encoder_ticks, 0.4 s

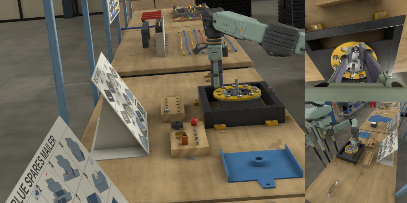R joints -42 106 80 107 71 94 -58, 673 -113 117, 0 0 -100, -17 -99 0, 18. Torso joints 618. Base. Camera 856 1699 614, 4 -96 -29, -100 -1 -9
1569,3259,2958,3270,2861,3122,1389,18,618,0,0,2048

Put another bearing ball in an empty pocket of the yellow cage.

1569,3244,2978,3287,2877,3105,1384,0,618,0,0,2048
